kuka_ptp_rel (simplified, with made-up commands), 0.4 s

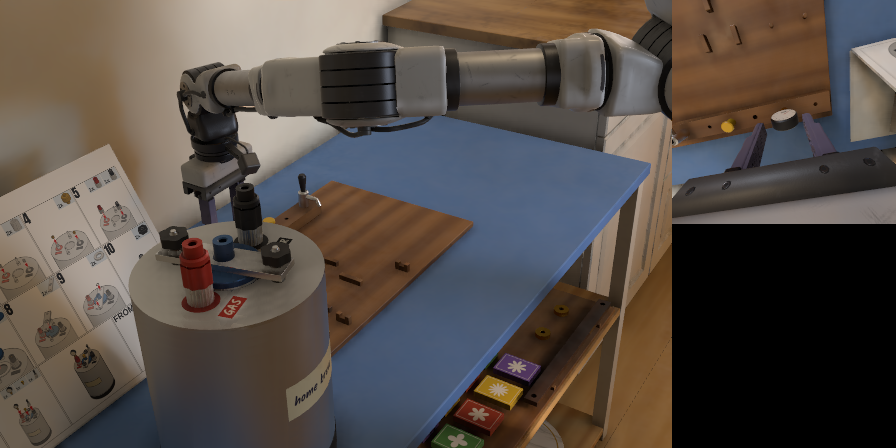R joints -32 93 110 68 79 73 -21, 867 2 93, -1 0 -100, 21 98 0, 51. Torso joints 633. Base. Camera 215 1001 776, 36 -78 -51, -92 -39 -5

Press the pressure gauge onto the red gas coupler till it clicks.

PTP_REL {A1 0.46, A2 -1.81, A3 0.86, A4 -1.07, A5 0.87, A6 -1.57, A7 0.29}
